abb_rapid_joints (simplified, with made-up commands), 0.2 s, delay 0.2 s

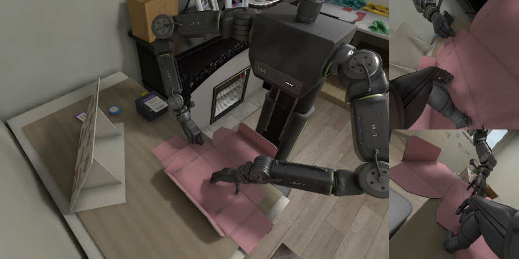R joints 84 54 -139 108 -13 14 62, 350 -166 22, 1 16 -99, 7 98 16, 25, tips 13 13 90, 13 65 91, 5 37 62, -8 34 56, -18 33 50. L joints 47 45 -87 107 50 -35 -13, 416 67 21, 18 2 -98, -21 98 -2, 81, tips 13 10 102, 18 -89 104, 3 -90 105, -10 -90 103, -24 -88 86. Torso joints 771. Base. Camera 824 305 824, -48 -48 -73, -73 69 2
T_ROB_R: MoveAbsJ [83.7,54.4,-138.9,107.7,-13.4,13.5,62.4], v10, fine, tool0;
T_ROB_R: g_MoveTo 25.1;
T_ROB_R: Set_thumb [12.8,13.3,90.3];
T_ROB_R: Set_index [13.3,65.4,91.2];
T_ROB_R: Set_middle [5.1,36.6,62.3];
T_ROB_R: Set_ring [-8.3,33.6,55.7];
T_ROB_R: Set_little [-18.2,32.8,50.4];
T_ROB_L: MoveAbsJ [47.3,44.7,-86.5,107.3,50.0,-35.3,-12.8], v10, fine, tool0;
T_ROB_L: g_MoveTo 80.6;
T_ROB_L: Set_thumb [12.9,10.0,102.2];
T_ROB_L: Set_index [17.9,-89.5,103.8];
T_ROB_L: Set_middle [3.2,-89.8,105.1];
T_ROB_L: Set_ring [-10.5,-90.0,102.5];
T_ROB_L: Set_little [-23.7,-87.9,85.7];
Set_torso [771.5];
Set_base [0.0,0.0,0.0];

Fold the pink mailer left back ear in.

T_ROB_R: MoveAbsJ [80.8,51.4,-137.5,105.8,-12.8,11.5,62.5], v60, fine, tool0;
T_ROB_R: g_MoveTo 24.8;
T_ROB_R: Set_thumb [12.8,13.1,90.3];
T_ROB_R: Set_index [13.1,65.0,91.3];
T_ROB_R: Set_middle [5.1,36.8,62.9];
T_ROB_R: Set_ring [-9.1,33.7,55.3];
T_ROB_R: Set_little [-18.0,32.8,50.5];
T_ROB_L: MoveAbsJ [46.9,44.3,-86.9,106.1,50.2,-34.5,-13.3], v30, fine, tool0;
T_ROB_L: Set_thumb [15.9,6.9,102.7];
T_ROB_L: Set_index [17.9,-88.5,103.8];
T_ROB_L: Set_middle [4.3,-91.1,106.0];
T_ROB_L: Set_ring [-10.4,-90.0,102.5];
T_ROB_L: Set_little [-23.6,-88.1,85.8];
